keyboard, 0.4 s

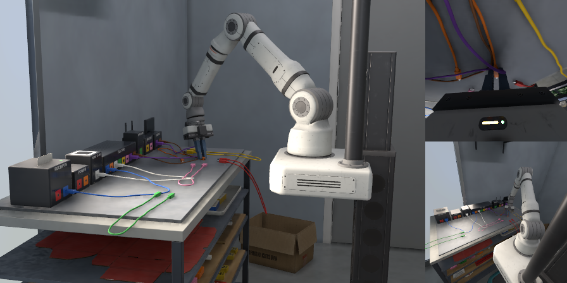R -40 410 2040, 17 94 -29, 86 0 51, 10. Base. Camera 434, 0 17 99, 100 0 0

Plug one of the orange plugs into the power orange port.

> d1 r14 s38 e7 x10
